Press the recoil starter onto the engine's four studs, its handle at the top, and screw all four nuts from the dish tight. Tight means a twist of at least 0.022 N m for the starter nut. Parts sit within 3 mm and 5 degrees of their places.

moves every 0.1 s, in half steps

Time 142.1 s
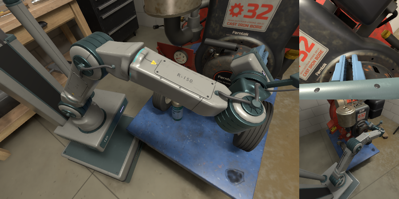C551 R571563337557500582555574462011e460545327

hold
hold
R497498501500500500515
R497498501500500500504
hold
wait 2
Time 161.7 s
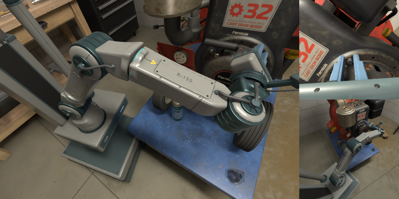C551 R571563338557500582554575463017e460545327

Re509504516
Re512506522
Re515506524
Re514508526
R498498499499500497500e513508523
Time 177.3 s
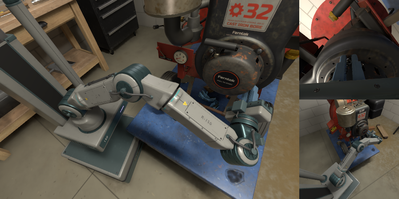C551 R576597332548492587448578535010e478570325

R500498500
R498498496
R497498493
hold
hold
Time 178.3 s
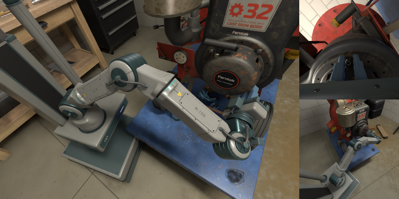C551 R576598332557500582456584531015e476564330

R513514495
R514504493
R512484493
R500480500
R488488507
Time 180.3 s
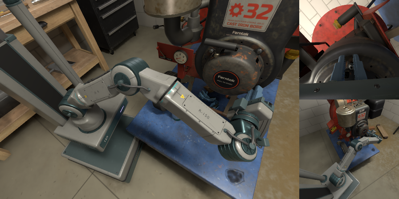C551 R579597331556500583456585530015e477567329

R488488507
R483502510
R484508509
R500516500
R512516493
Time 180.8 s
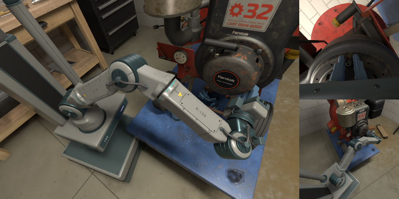C551 R577599332557500582457585530016e476564330

R517506490
R513488492
R498480499
R488486507
R485500512
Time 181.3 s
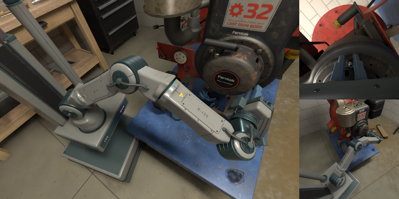C551 R578598332557501582456585530015e476565329

R486508510
R500516500
R513516492
R514504490
R512488493
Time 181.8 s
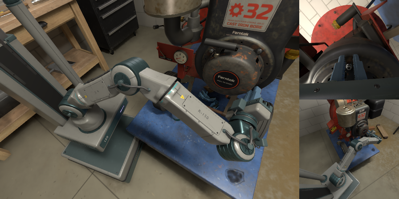C551 R578599332557500582456585530015e477566329

R500480500
R488488507
R483500510
R484508509
R500516500
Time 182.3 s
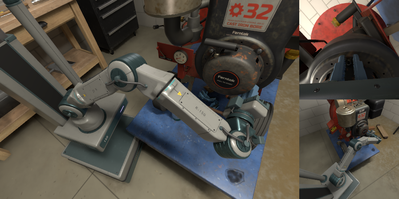C551 R576598333557500582457585530016e476564330

R513516492
R517506490
R513488492
R506484494
hold
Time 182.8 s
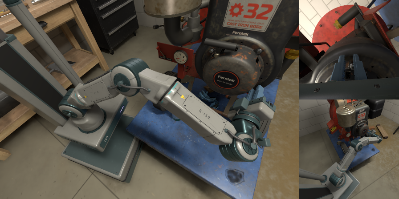C551 R579597331557500582456585530015e477567328

R500500500
hold
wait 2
R492494504
R486492510e494484516
R485502512e496488517
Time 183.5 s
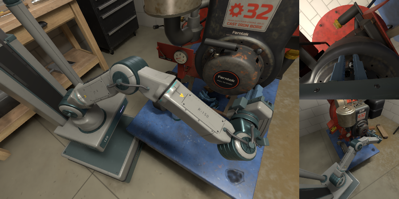C551 R578597332557501582456585530015e476565330

R486508510
R499516502
R512514493
R514504490
R511488491
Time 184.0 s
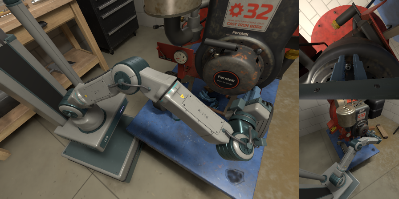C551 R578599332557500582456585530015e477567329

R500480500
R490488508
R485502512
R486508510
R500516500
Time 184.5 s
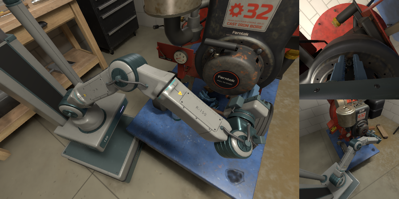C551 R577598333557500582456585530015e476564331

R510516492
R514504490
R512486493
R500480500
R488488507
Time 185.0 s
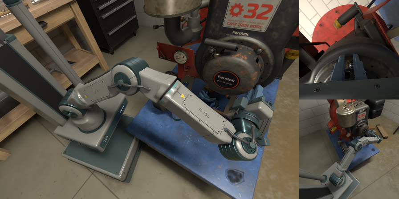C551 R579598332556500583456585530015e477566329

R484500509
R486508510
R500516500
R512516493
R515506488
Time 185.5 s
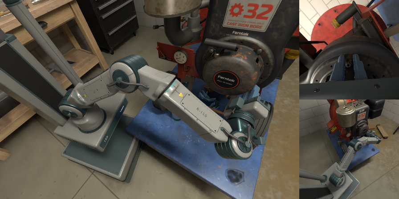C551 R577599333557500582457585530015e477566330

R513488492
R500480500
R488486507
R483500510
R484508509
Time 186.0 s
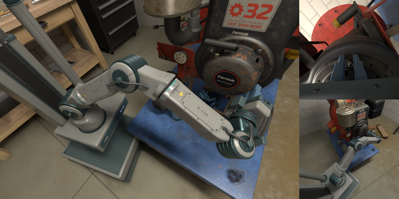C551 R578597332557501582456585529015e476564330

R500516500
R513516492
R514504490
R512486493
R500480500
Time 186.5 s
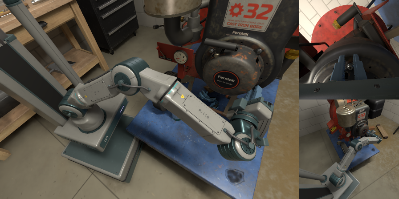C551 R579598332557500582456585530015e477567329

R488488507
R483500510
R486508510
R500516500
R512516493
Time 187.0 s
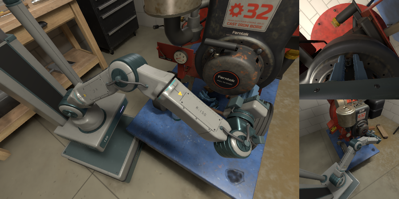C551 R577598333557500582457585530016e476564330

R514504490
R513488492
R500480500
R488488507
R483500510
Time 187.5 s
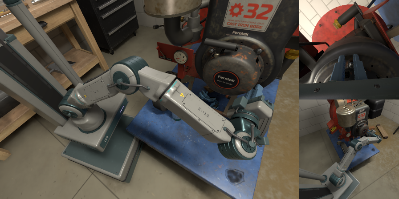C551 R578598332557501582456585530015e476565329

R486508510
R500516500
R513516492
R514504490
R513488492
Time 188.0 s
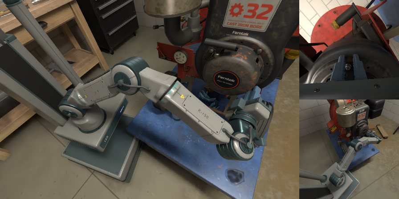C551 R578600332557500582456585530015e477566329

R506486494
hold
hold
R494492506
R486490510e494484516
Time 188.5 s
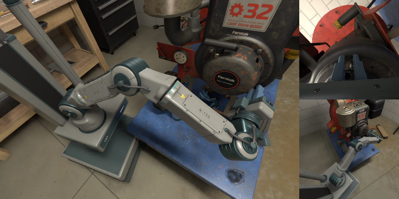C551 R579597332557500582456585530015e477566329

R483500510
R486508510
R500516500
R512516493
R514504490
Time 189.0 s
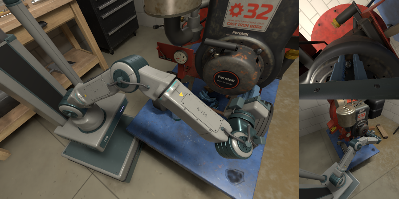C551 R578599333557500582457585530015e477566330

R512488493
R500480500
R488488507
R483500510
R486508510
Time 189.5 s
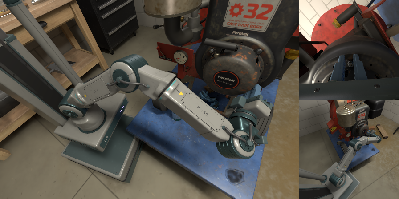C551 R577597333557501582456585530015e476564331

R500516500
R513516492
R514504490
R510488492
R500480500
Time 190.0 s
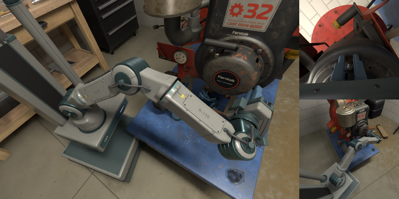C551 R579598332557500582456585530015e477567329

R490488508
R485500512
R486508510
R500516500
R512516493
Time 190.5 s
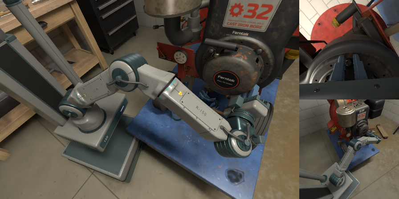C551 R577598333557500582457585530016e476565331

R514504490
R511488491
R498480499
R488488507
R485500512
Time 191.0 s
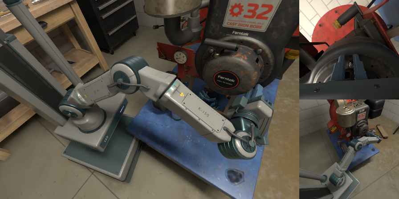C551 R579598332557501582456585530015e477565330

R486508510
R500514500
R511516491
R515508488
R513492492
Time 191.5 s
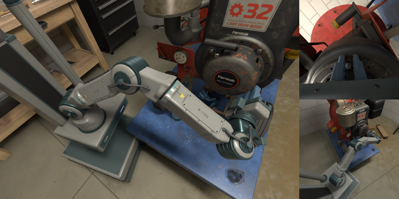C551 R579599332557500582456585530015e477567329

R500480500
R488486507
R484502509
R483508510
R495512504
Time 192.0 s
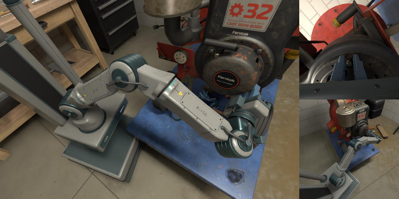C551 R577598333557500582457585530015e476564330

R512516493
R513510492496500495500
R508498496491500489500
R496484502488500485500
R488488507490500486500
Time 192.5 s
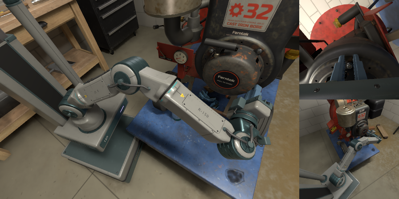C551 R578598333557500582463589525015e477566330

R488492507494500491500
R495496504
hold
hold
R500500500500500500493
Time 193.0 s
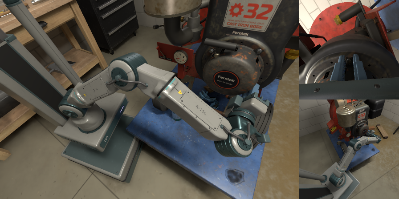C551 R577597334557500582466591523015e476564331

hold
R500498500500500500496
hold
R500498500500500500496
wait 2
R500500500518500524500e502502501
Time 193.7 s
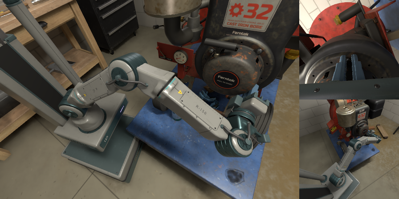C551 R577597334557501582465590524010e476564331

R498500499534500547500
R498500499526500537500
hold
R500498500
hold
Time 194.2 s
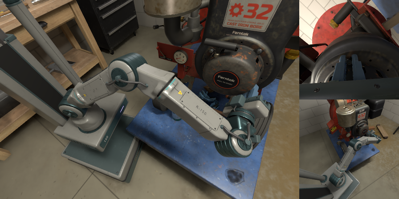C551 R577597334556500583447577536011e476564331

R500498500502500501514
R500498500502500501505
R499500497
R493504486499500497500
R484506470498500496500
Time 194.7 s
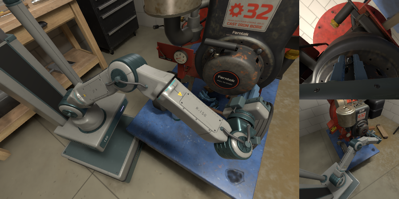C551 R576597333556500583447577536016e476564330

R474508446494500494500
R463508427494500491533
R445506427496500492500
R431502441
R421496449500500500500
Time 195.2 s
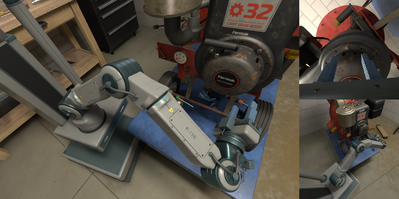C551 R562599315557500582452581533049e473562322

R426500452e469470474
R454500471e477480477
R485500490
hold
hold
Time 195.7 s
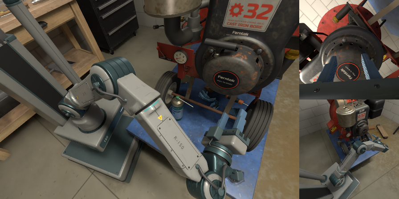C551 R554599310557500582452581533049e468557319

hold
hold
hold
hold
hold
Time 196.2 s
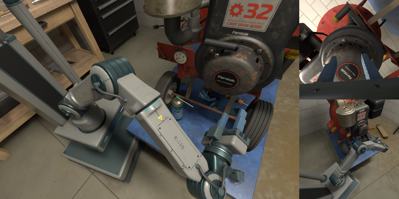C551 R554599310557500582452581533049e468557319

hold
hold
hold
hold
hold
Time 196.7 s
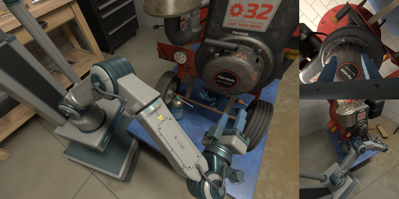C551 R554599310557500582452581533049e468557319

done
